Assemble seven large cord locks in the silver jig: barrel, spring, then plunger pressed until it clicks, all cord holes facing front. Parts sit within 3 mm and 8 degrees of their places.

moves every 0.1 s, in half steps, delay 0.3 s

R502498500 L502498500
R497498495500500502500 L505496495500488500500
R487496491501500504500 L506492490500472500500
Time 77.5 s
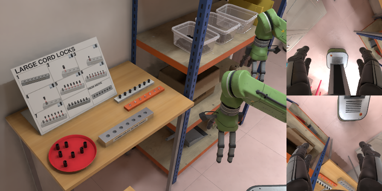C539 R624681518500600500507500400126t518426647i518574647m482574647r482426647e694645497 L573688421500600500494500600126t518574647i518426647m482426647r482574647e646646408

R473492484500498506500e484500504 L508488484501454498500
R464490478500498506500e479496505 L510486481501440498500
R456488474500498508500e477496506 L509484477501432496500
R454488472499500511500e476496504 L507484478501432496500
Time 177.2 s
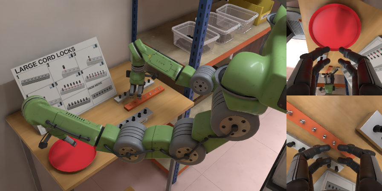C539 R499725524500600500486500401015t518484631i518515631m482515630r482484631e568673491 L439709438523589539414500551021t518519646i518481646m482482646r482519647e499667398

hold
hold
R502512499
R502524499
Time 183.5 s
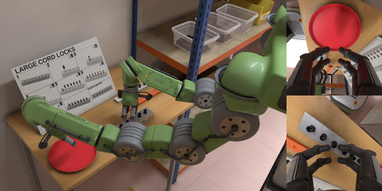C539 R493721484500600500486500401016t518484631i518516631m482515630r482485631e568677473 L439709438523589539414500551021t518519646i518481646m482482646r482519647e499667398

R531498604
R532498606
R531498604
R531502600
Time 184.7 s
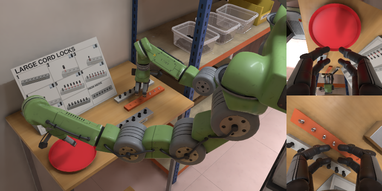C539 R505726529500600499486500401016t518484631i518516631m482515630r482485631e572676492 L439709438523589539414500551021t518519646i518481646m482482646r482519647e499667398

hold
R502510499
R502522499
R502524499
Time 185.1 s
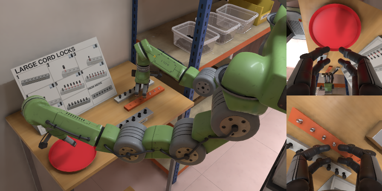C539 R505727529500600500486500401016t518484631i518516631m482515630r482485631e572677492 L439709438523589539414500551021t518519646i518481646m482482646r482519647e499667398

R502518499
hold
hold
R504500500
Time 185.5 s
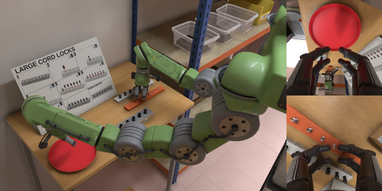C539 R505731529500600500486500401016t518484631i518516631m482515630r482485631e572678492 L439709438523589539414500551021t518519646i518481646m482482646r482519647e499667398

hold
R503500501
hold
Rt500505500i500495500m500495500r500505500
hold
Rt500505500i500495500m500495500r500505500
Rt500503500i500495500m500495500r500505500
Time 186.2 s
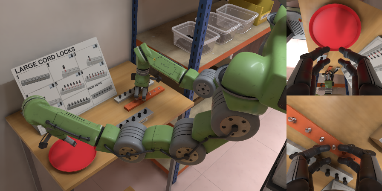C539 R505732529500600500486500401015t518485630i518515630m482515630r482485631e572678492 L439709438523589539414500551021t518519646i518481646m482482646r482519647e499667398

Rt500498500i500501500m500495500r500505500
Ri500501500m500495500r500505500
Rt500501499i500498499m500499499r500501499
Rt500504499i500494498m500497497r500503497
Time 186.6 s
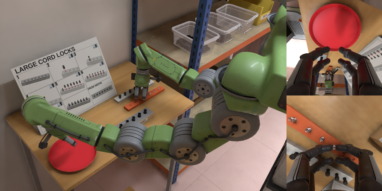C539 R505731529500600500486500401005t518489631i518511631m482509631r482491631e572678492 L439709438523589539414500551021t518519646i518481646m482482646r482519647e499667398

Rm500496497r500504497
Rt500504499i500494498
Rr500504498
R503496501
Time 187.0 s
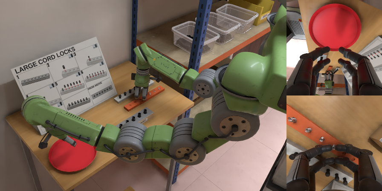C539 R505732529500600500486500401005t518489630i518510630m482507630r482493630e572678492 L439709438523589539414500551021t518519646i518481646m482482646r482519647e499667398

R503490501
R501472497
R501448493
R494430478
R486422455
R477432430
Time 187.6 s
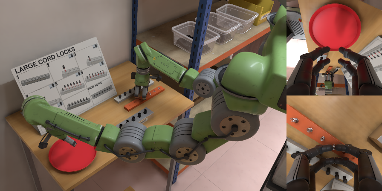C539 R505729529500600500486500401004t518490631i518510631m482506629r482494630e572678492 L439709438523589539414500551021t518519646i518481646m482482646r482519647e499667398

R469458409
R463480399
R463494394
R463498394
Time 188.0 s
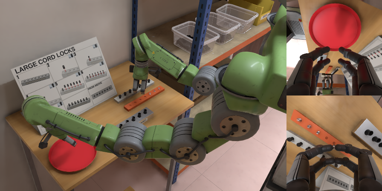C539 R502715521499600500486500401004t518490631i518510631m482506629r482494630e570673489 L439709438523589539414500551021t518519646i518481646m482482646r482519647e499667398

R464498396
R467498401
R468498408
R476504426
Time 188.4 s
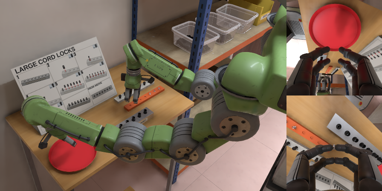C539 R494713499500600501486501401004t518490631i518510631m482506629r482494630e566672480 L439709438523589539414500551021t518519646i518481646m482482646r482519647e499667398

R486514455
R495518480
R502510495
hold
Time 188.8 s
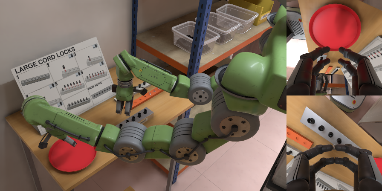C539 R487713480500600501486501401004t518490631i518510631m482506629r482494630e561671472 L439709438523589539414500551021t518519646i518481646m482482646r482519647e499667398

hold
hold
hold
R503518501
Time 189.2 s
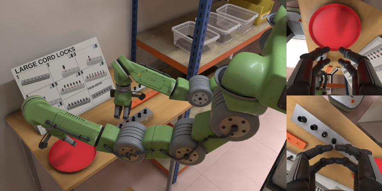C539 R486716477500600500486500401004t518490631i518510631m482506629r482494630e561673471 L439709438523589539414500551021t518519646i518481646m482482646r482519647e499667398

R503536501
R504536500
R503524501
R503514501
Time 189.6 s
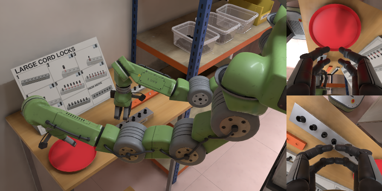C539 R486718477500600500486500401004t518490631i518510631m482506629r482494630e561673471 L439709438523589539414500551021t518519646i518481646m482482646r482519647e499667398

hold
hold
hold
Rt500502499i500497499m500498499r500502499
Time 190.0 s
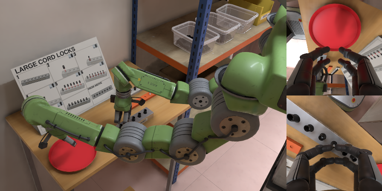C539 R486723477500600500486500401004t518490631i518510631m482506629r482494630e562676471 L439709438523589539414500551021t518519646i518481646m482482646r482519647e499667398

R505500502t500501500i500499500m500499500r500501500
Rt500499500i500501500m500501500r500499500
Rt500498500i500502500m500502500r500498500
Rt500497500i500502500m500503500r500497500
Rt500497500i500503500m500503500r500497500
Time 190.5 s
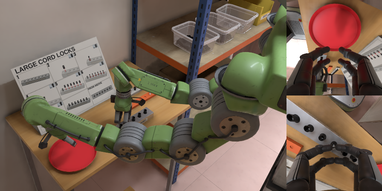C539 R486723477500600500486500401005t518489631i518510631m482507630r482493630e562676471 L439709438523589539414500551021t518519646i518481646m482482646r482519647e499667398

R502494499t500496499i500505499m500506500r500494500
R502490499t500498499i500505499m500506500r500494500
R503482501t500499500i500502500m500505501
R505476504
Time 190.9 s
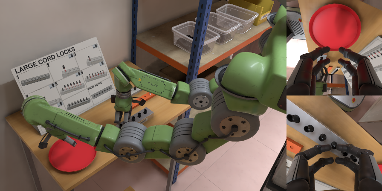C539 R486723477500600500486500401011t518486631i518513631m482510630r482490630e562676471 L439709438523589539414500551021t518519646i518481646m482482646r482519647e499667398

R514476524
R524482551
R537490578
R545496596
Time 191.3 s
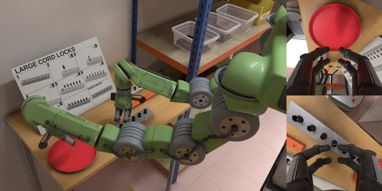C539 R486720478500600500486500401016t518484631i518516631m482515631r482485630e562675471 L439709438523589539414500551021t518519646i518481646m482482646r482519647e499667398

R548500604
R548500604
R548498604
R549498603
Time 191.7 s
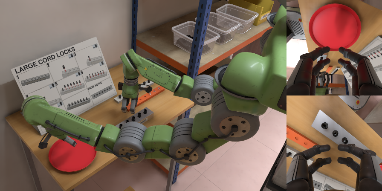C539 R494718495500600500486500401016t518484631i518516631m482515631r482485630e566676477 L439709438523589539414500551021t518519646i518481646m482482646r482519647e499667398

R549500603
R546502601
R541514589
R535530574
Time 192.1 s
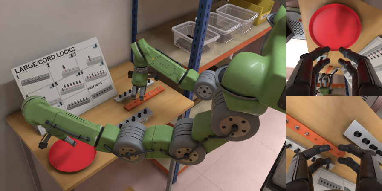C539 R503718517500600500486500401016t518484631i518516631m482515631r482485630e571676486 L439709438523589539414500551021t518519646i518481646m482482646r482519647e499667398

R522538543
R510536517
R504520502
hold
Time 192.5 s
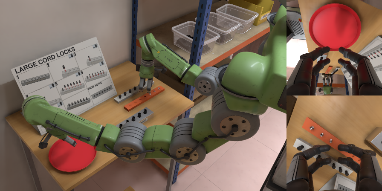C539 R510723534500600499486499401016t518484631i518516631m482515631r482485630e574677494 L439709438523589539414500551021t518519646i518481646m482482646r482519647e499667398

hold
hold
R503500501
hold
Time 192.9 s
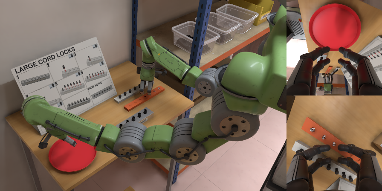C539 R511726535500600500486500401016t518484631i518516631m482515631r482485630e575678494 L439709438523589539414500551021t518519646i518481646m482482646r482519647e499667398

hold
R502498499
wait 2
R502510499
R502522499
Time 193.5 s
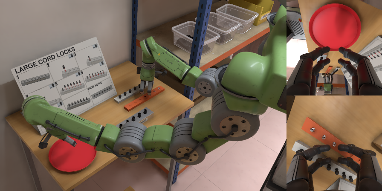C539 R511727535500600500486500401016t518484631i518516631m482515631r482485630e575679494 L439709438523589539414500551021t518519646i518481646m482482646r482519647e499667398

R502526499
R503518501
R503510501
R503502501
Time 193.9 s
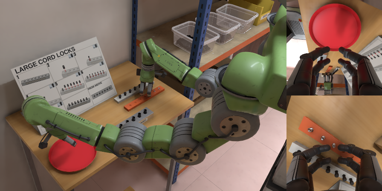C539 R511730535500600500486500401016t518484631i518516631m482515631r482485630e575679494 L439709438523589539414500551021t518519646i518481646m482482646r482519647e499667398

hold
hold
Rt500504500i500497500m500497500r500502500
Rt500506500i500495500m500495500r500504500
Rm500495500
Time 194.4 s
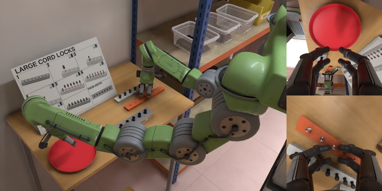C539 R511732535500600500486500401015t518484631i518516631m482515631r482485630e575680494 L439709438523589539414500551021t518519646i518481646m482482646r482519647e499667398

Rt500504500i500495500m500495500r500504500
Rt500498500i500500501m500495500r500504500
Ri500501500m500495500r500504501
Ri500501500m500495500r500504501
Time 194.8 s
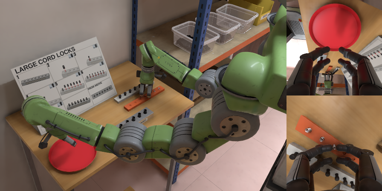C539 R511732535500600500486500401006t518490630i518512630m482511631r482488630e575680494 L439709438523589539414500551021t518519646i518481646m482482646r482519647e499667398

Rr500505500
Rt500502499i500497499m500497498r500502498
Rt500504499i500494498m500495496r500505496
hold
Ri500495498
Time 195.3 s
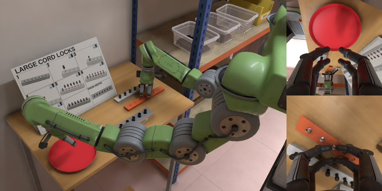C539 R511732535500600500486500401008t518488630i518512630m482506631r482492632e575680494 L439709438523589539414500551021t518519646i518481646m482482646r482519647e499667398

Rt500503499
Ri500495498
hold
hold
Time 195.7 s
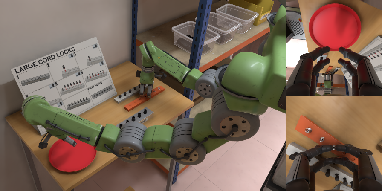C539 R511732535500600500486500401004t518489630i518510630m482505630r482493630e575680494 L439709438523589539414500551021t518519646i518481646m482482646r482519647e499667398

R502492499
R502482499
R500458496
R497434486
R486422464
R473424440
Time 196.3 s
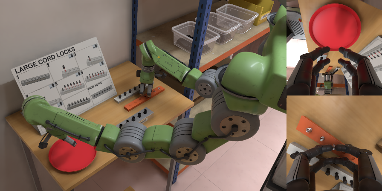C539 R511730535500600500486500401004t518489630i518510630m482505630r482493630e575680494 L439709438523589539414500551021t518519646i518481646m482482646r482519647e499667398

R460448417
R454474402
R451490397
R450496395
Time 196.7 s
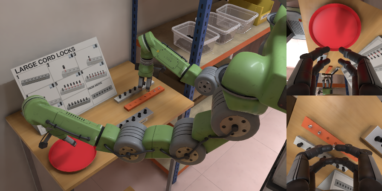C539 R507716528499600500486500401004t518489630i518510630m482505630r482493630e573675492 L439709438523589539414500551021t518519646i518481646m482482646r482519647e499667398

R451498397
R452498396
R452498396
R452498396
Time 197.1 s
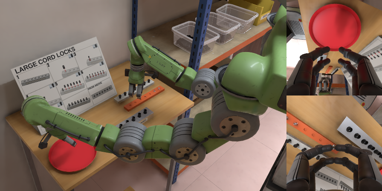C539 R497713507500600501486501401004t518489630i518510630m482505630r482493630e567673483 L439709438523589539414500551021t518519646i518481646m482482646r482519647e499667398

R454498402
R461500414
R473508440
R486518467
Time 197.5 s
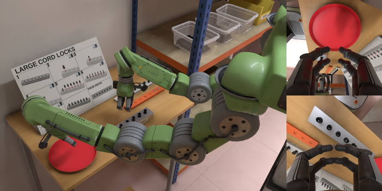C539 R486713485501600500486501401004t518489630i518510630m482505630r482493630e560671474 L439709438523589539414500551021t518519646i518481646m482482646r482519647e499667398

R498514488
hold
hold
hold
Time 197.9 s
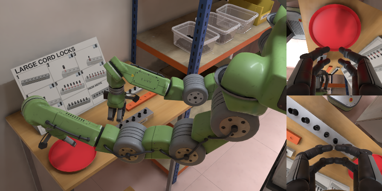C539 R480715471501600500486501401004t518489630i518510630m482505630r482493630e555670469 L439709438523589539414500551021t518519646i518481646m482482646r482519647e499667398

hold
R503518501
R502536499
R503538501
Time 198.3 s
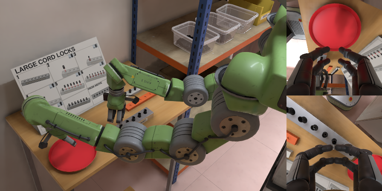C539 R480716471500600500486500401004t518489630i518510630m482505630r482493630e555670468 L439709438523589539414500551021t518519646i518481646m482482646r482519647e499667398

R503526501
hold
R504502500
hold
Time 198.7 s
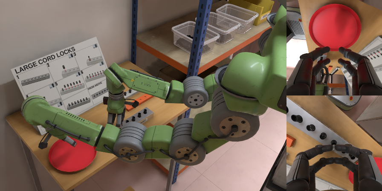C539 R479721471500600500486500401004t518489630i518510630m482505630r482493630e556672468 L439709438523589539414500551021t518519646i518481646m482482646r482519647e499667398

hold
R503500501i500497498m500496498r500504498
Rt500501499i500499499m500499499r500501499
R503500501t500499500i500501500m500501500r500499500
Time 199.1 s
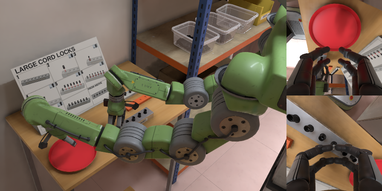C539 R480723471500600500486500401004t518489630i518510630m482505630r482493630e556673468 L439709438523589539414500551021t518519646i518481646m482482646r482519647e499667398

Rt500498500i500501500m500501500r500499500
Rt500498500i500502500m500502500r500498500
R503498501t500497500i500502500m500503500r500497500
R503494501t500495500i500505500m500507500r500494500
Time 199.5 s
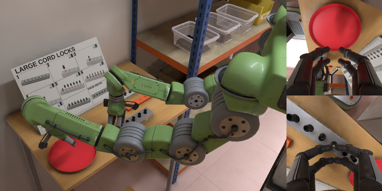C539 R479724471500600500486500401006t518489630i518511630m482506630r482492630e556673468 L439709438523589539414500551021t518519646i518481646m482482646r482519647e499667398

R503490501t500496500i500503500m500508500r500494500
R503482501t500499500
R505476504
R515476522
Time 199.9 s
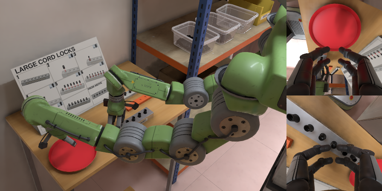C539 R479723471500600500486500401014t518484630i518514630m482511630r482488630e556673468 L439709438523589539414500551021t518519646i518481646m482482646r482519647e499667398

R526482543
R540490567
R548496585
R553500594
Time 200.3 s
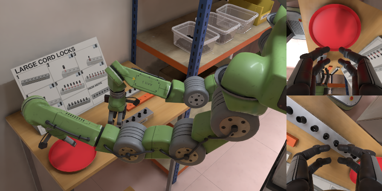C539 R481719474500600500486500401015t518484630i518515630m482515630r482485630e556672469 L439709438523589539414500551021t518519646i518481646m482482646r482519647e499667398

R553498594
R552498592
R552498592
R553500594
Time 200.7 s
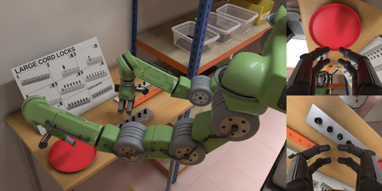C539 R490718491499600500486500401015t518484630i518515630m482515630r482485630e563676476 L439709438523589539414500551021t518519646i518481646m482482646r482519647e499667398

R553500594
R552500592
R552498592
R552498592
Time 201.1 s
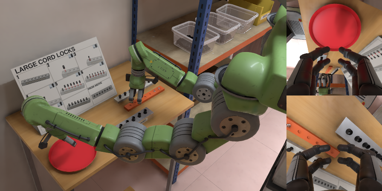C539 R501718511500600500486500401015t518484630i518515630m482515630r482485630e570678484 L439709438523589539414500551021t518519646i518481646m482482646r482519647e499667398

R551502590
R546518577
R536532560
R520536535
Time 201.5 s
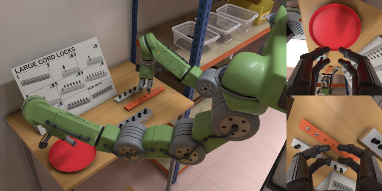C539 R511718530500600500486500401015t518484630i518515630m482515630r482485630e575677491 L439709438523589539414500551021t518519646i518481646m482482646r482519647e499667398

R509534511
R503520501
hold
hold
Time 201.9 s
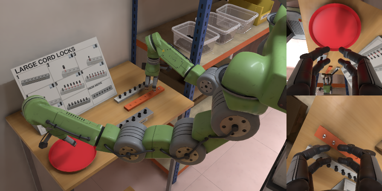C539 R517725541500600499486499401015t518484630i518515630m482515630r482485630e577679496 L439709438523589539414500551021t518519646i518481646m482482646r482519647e499667398

hold
hold
R502512499
R502522499
R502524499
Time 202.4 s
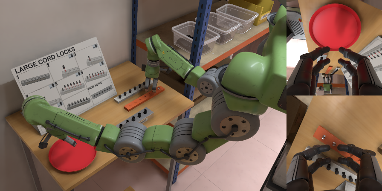C539 R517727541500600500486500401015t518484630i518515630m482515630r482485630e578680496 L439709438523589539414500551021t518519646i518481646m482482646r482519647e499667398

R503518501
hold
hold
R502500499
